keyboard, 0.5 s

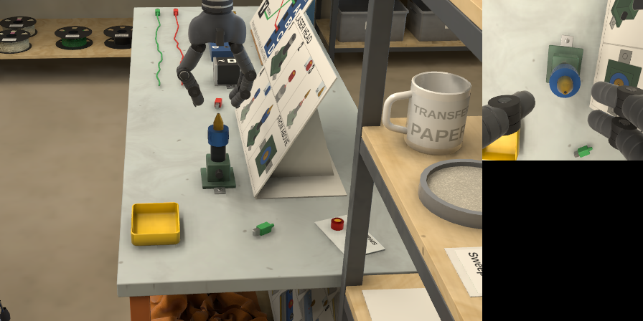R -35 654 1480, 0 100 -1, 99 0 14, 52, tips 0 -38 177, 15 36 178, -15 36 178. Camera 849, 1 48 88, 100 -2 0

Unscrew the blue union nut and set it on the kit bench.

> f45 w3 e6 x3 thumb 0 1 0 index 0 -1 0 middle 0 -1 0
